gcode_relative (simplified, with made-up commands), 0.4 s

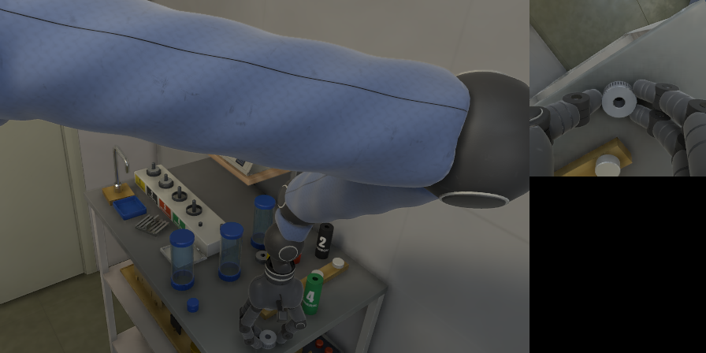R 521 -529 23, 0 2 -100, -43 90 2, 31, tips 0 -28 177, 15 26 178, -15 24 179. Base. Camera -124 -708 814, 81 28 -51, 37 -92 8

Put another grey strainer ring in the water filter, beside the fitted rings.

G91 G1 X1.0 Y-0.3 Z4.7 A0.0 B0.0 C0.0 S12.9
M100 (thumb) 0.0 12.6 -4.5
M100 (index) 0.0 -8.7 -2.6
M100 (middle) 0.0 -5.5 -2.9
